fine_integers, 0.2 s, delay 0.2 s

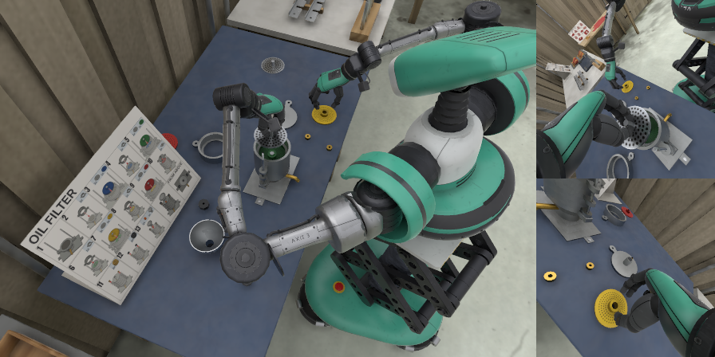R 455 -114 832, -1 1 -100, 74 67 0, 37, tips 15 20 124, 24 73 125, 6 73 125, -10 40 66, -21 39 60. L 409 193 1007, -1 2 -100, -6 100 2, 5, tips 15 -37 124, 23 -57 125, 5 -56 125, -10 -43 56, -22 -41 51. Base. Camera -40 643 1810, 37 -37 -85, -71 -71 -1
45545,-11385,83213,-12635,-28635,-48,3741,1517,2023,12409,2352,7262,12530,645,7267,12493,-998,4037,6595,-2136,3933,5963,40884,19261,100689,891,-31343,-247,515,1504,-3653,12381,2349,-5720,12523,547,-5616,12474,-999,-4313,5572,-2182,-4137,5118,0,0,0

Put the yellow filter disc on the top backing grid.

45517,-11331,83258,-12638,-28641,-49,3735,1530,2020,12397,2404,7259,12517,644,7230,12477,-1002,4017,6610,-2064,3956,5890,40945,18519,97091,918,-31380,-137,0,1544,-4552,12086,2216,-5091,12309,546,-5216,12291,-1013,-4301,5556,-2118,-4058,5188,-4,9,-4
